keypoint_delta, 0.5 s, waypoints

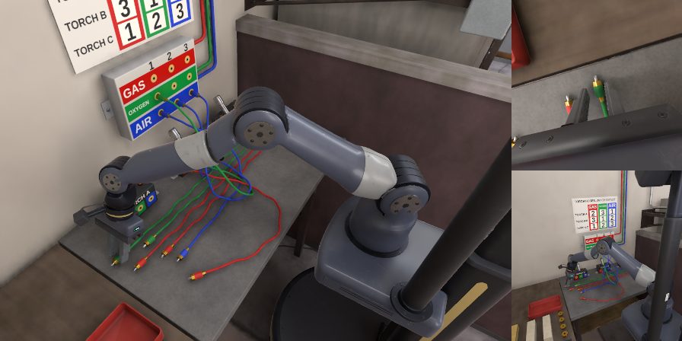R -323 720 448, -18 94 -30, -86 0 52, 28. Base. Camera 748, 2 69 73, 100 -3 0

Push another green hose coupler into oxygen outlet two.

R499514499495500504505500498 B500500500
